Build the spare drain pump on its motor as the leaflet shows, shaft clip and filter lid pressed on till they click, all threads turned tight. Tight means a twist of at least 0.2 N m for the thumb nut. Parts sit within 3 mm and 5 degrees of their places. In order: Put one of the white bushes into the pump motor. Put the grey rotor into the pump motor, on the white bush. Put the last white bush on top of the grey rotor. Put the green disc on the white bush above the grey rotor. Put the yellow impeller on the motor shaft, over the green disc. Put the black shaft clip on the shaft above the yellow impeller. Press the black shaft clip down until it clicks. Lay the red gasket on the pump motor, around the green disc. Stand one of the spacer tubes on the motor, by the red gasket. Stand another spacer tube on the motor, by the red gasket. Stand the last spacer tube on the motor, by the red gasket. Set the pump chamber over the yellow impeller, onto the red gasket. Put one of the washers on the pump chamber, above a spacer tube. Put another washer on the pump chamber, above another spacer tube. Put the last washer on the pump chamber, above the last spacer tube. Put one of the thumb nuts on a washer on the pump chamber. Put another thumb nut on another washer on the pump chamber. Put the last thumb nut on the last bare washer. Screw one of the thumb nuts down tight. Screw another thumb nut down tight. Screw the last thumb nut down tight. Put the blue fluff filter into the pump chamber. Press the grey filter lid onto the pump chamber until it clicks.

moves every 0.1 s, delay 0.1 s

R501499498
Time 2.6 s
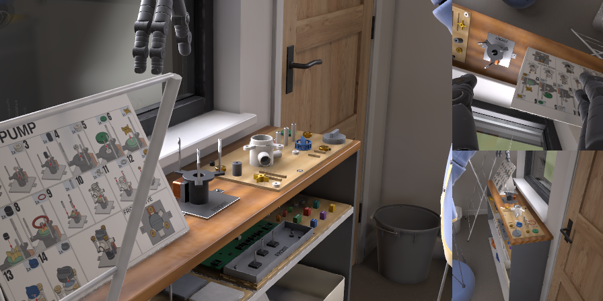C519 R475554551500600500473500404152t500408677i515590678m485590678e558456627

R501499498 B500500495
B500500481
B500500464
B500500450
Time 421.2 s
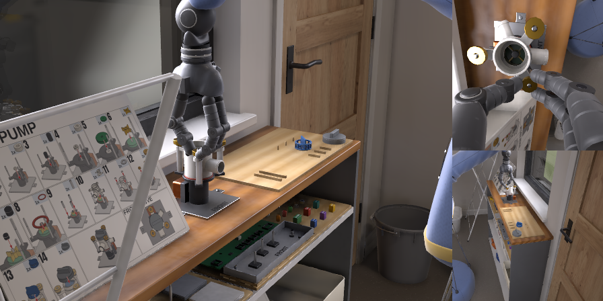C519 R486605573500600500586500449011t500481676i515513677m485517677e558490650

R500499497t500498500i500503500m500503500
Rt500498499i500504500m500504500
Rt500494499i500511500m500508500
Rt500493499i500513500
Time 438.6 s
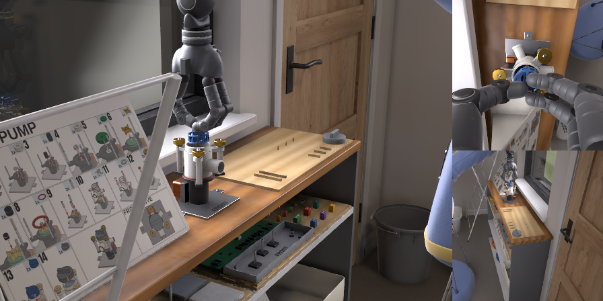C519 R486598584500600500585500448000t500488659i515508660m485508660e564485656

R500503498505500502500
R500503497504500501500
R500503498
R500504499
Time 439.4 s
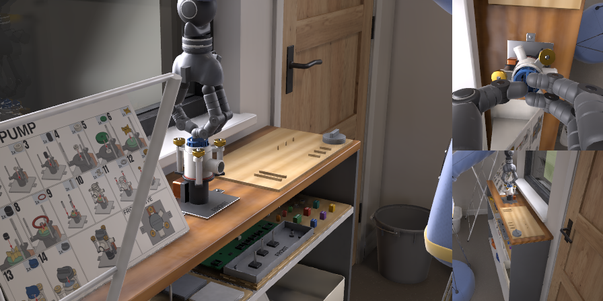C519 R486602584499600505585504448000t500488659i515508660m485508660e562486653

R500508499
R500506499
R500504499
R501502499
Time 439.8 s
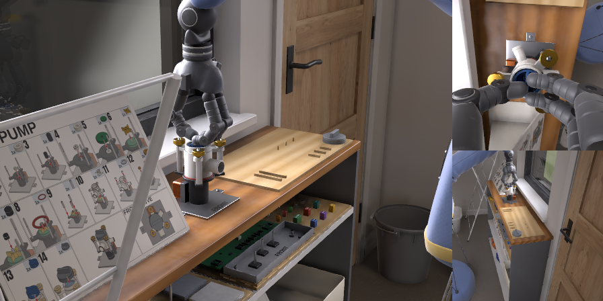C519 R486606584499600505585504448000t500488659i515508660m485508660e561488654

hold
hold
R500499498
Rt500503498i500498499
Rt500501500i500499500m500499500
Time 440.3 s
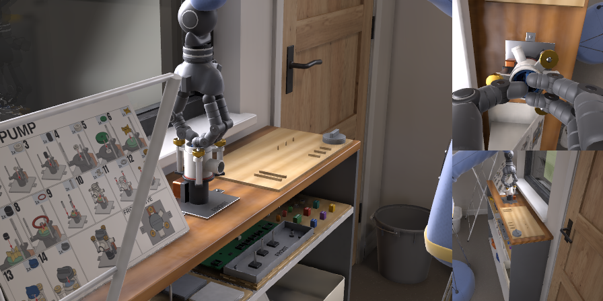C519 R486607584498600505585504448000t500488659i515508660m485508660e561488654

Rt500499500i500501500m500501500
Rt500498500i500502500m500503500
Rt500496500i500504500m500504500
Rt500492500i500510500m500510500
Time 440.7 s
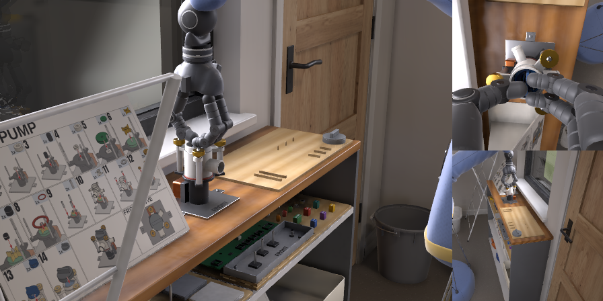C519 R486607584498600505585504448000t500488659i515508660m485509660e561488654

hold
hold
hold
hold
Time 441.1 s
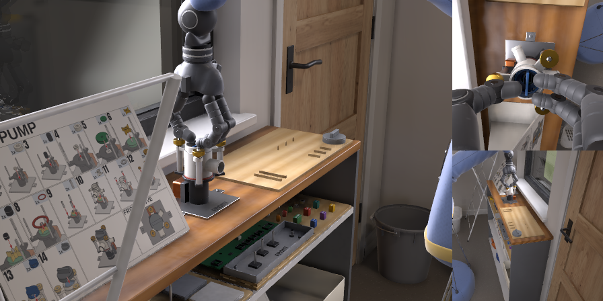C519 R486607584498600505585504448015t500480659i515517660m485518660e561488654

hold
R500497499
R500495499
R501492498
R501491498
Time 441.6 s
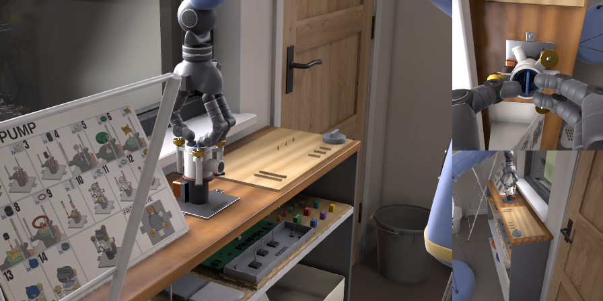C519 R486606584498600505585504448016t500480659i515518660m485518660e561488654

hold
hold
R500499499
hold
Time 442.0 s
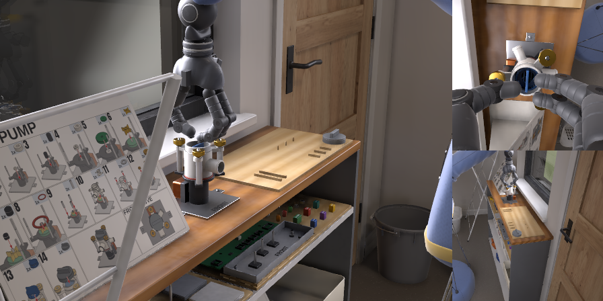C519 R486604584498600504585504448016t500480659i515518660m485518660e562487653

R501498499t500497500i500504500m500504500
R504493503t500495500i500505500m500505500e505495503
R509489510e511492509
R519492521e518495523
R529500531499500500500e524501535
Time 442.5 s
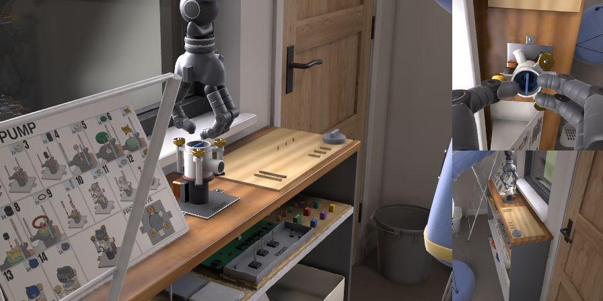C519 R487601586498600505585504448025t500476659i515522660m485523660e564484655

R535507540e529504543
R538511544e532506545
R540512546500499499500e535507545
R541512546e538508544
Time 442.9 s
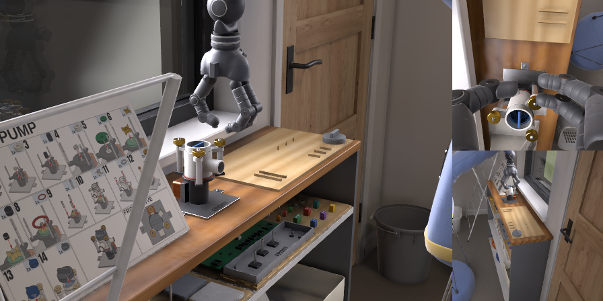C519 R501604602498600504585504448026t500475659i515523660m485523660e577485673

R541512546500500499500e540509542
R541512547499500499500e543510541
R541512547
R541512547500499499500
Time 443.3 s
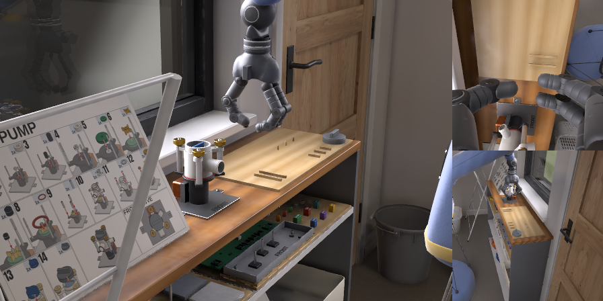C519 R518610623498600503586503449026t500475659i515523660m485523660e595488692

R542512547e548513534
R540512546500500499500e550512531
R541512546500500499500e552515530
R541512547e554517528
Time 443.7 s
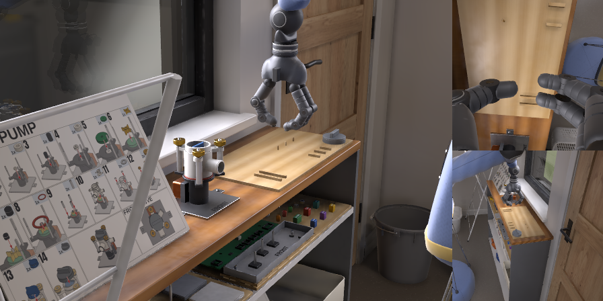C519 R536615645498600502586502449026t500475659i515523660m485523660e616493708

R541511547500500499500e555518525
R541511547e557520523
R541512546500499499500e557521520
R540512545e556521516
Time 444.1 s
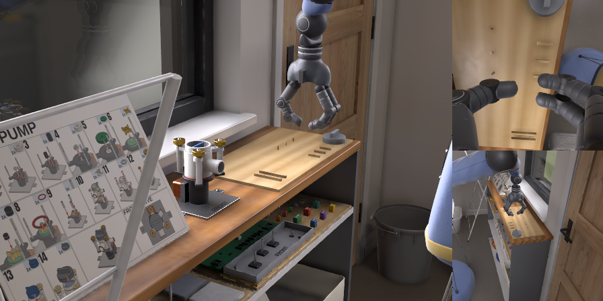C519 R553621666499600501586501450026t500475659i515523660m485523660e641501719

R537511543
R533509539
R524506528501500499500
R515503517
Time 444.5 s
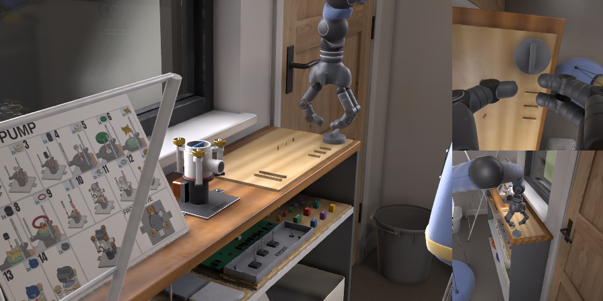C519 R569627685499600500587501450026t500475659i515523660m485523660e664510726

R507501507
hold
R500498499
R500498499500500500500
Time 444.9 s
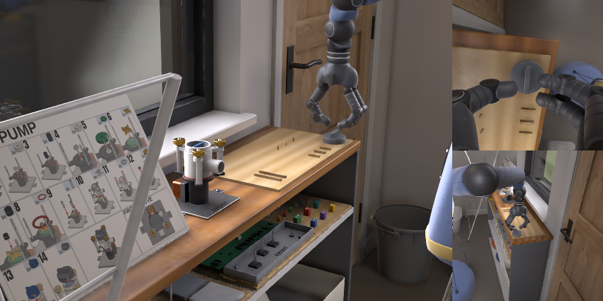C519 R573628690500600500587500451026t500475659i515523660m485523660e670513727

hold
R500499499
R500502499e500500500
R500505499
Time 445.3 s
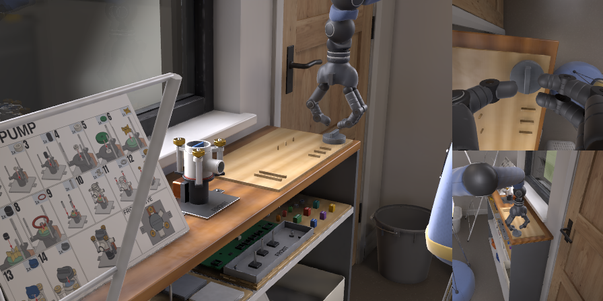C519 R573628690500600500587500450026t500475659i515523660m485523660e670513727

R500507498
R500509498
R500508499
R500506499
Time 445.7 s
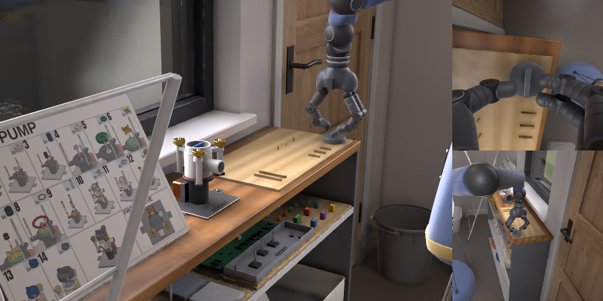C519 R573632690500600500587500450026t500475659i515523660m485523660e669514727

R501504498
R501502498
hold
R500499499
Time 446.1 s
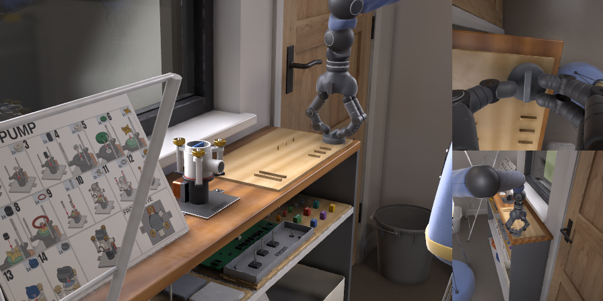C519 R573634690500600500587500451026t500475659i515523660m485523660e669515728

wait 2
Rt500506500i500495500m500496500
Rt500507500m500495500
Ri500495500m500495500
Rt500504500i500495500m500495500
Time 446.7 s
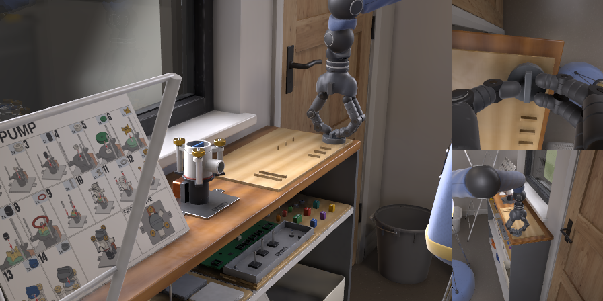C519 R573634690500600500587500450017t500480659i515519660m485520660e668516728

Ri500495500m500495500
Rt500503500i500495500m500495500
Rt500504499i500495500m500495500
Rt500504499i500495500m500495500
